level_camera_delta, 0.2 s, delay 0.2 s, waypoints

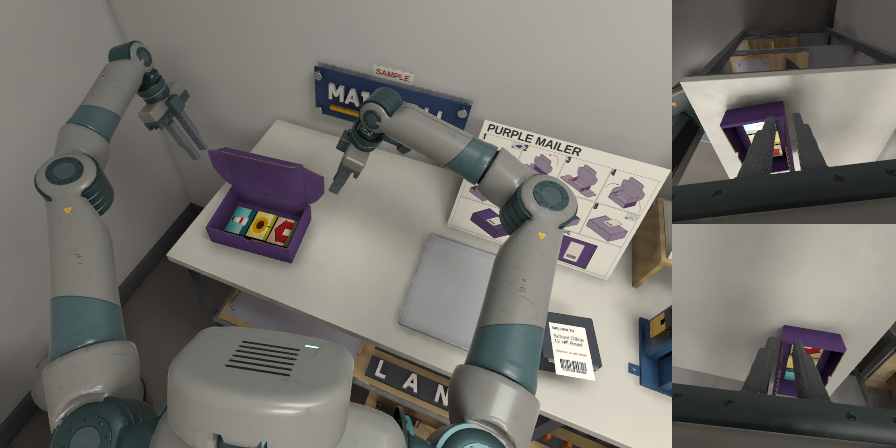R 8 746 698, -32 94 13, -29 3 -96, 26. L -357 746 815, 34 94 -8, 30 -3 95, 26. Base. Camera 924, 1 79 61, 100 -1 0

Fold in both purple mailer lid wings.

R499500502501501499500 L500499499500500500500 B500499500
